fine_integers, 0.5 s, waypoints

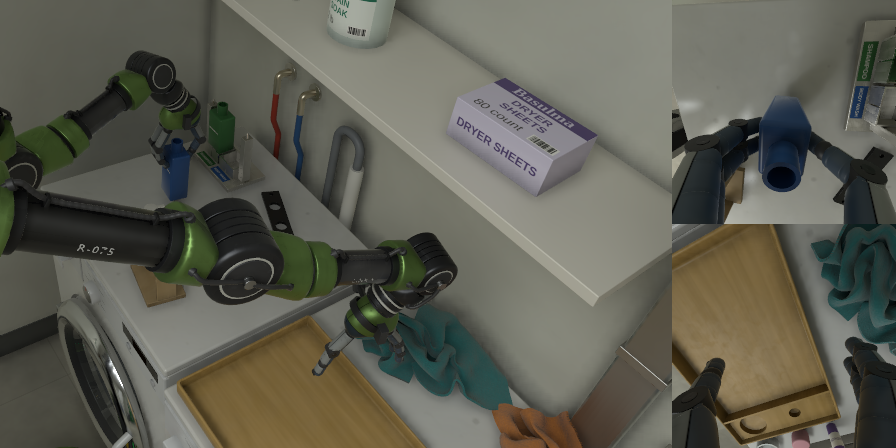R 661 -165 138, 0 0 -100, 100 0 0, 126, tips 0 -75 146, 12 74 147, -12 74 147. L 472 458 122, -8 -1 -100, 98 20 -8, 37, tips 0 27 144, 12 -27 146, -12 -27 147. Base. Camera 233 -753 1086, 36 65 -67, 92 -35 15
66121,-16549,13762,-22200,-22202,50,12610,0,-7483,14560,1152,7361,14675,-1151,7361,14675,47241,45824,12245,-19474,-23926,857,3746,0,2742,14421,1152,-2717,14625,-1151,-2711,14668,0,0,0

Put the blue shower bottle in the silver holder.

66131,-16517,13771,-22202,-22204,56,12610,0,-7483,14560,1152,7360,14675,-1151,7360,14675,60338,51966,17705,-19117,-25689,-1153,2289,0,-132,13238,1152,-212,13823,-1151,-211,13777,-4,-6,-1
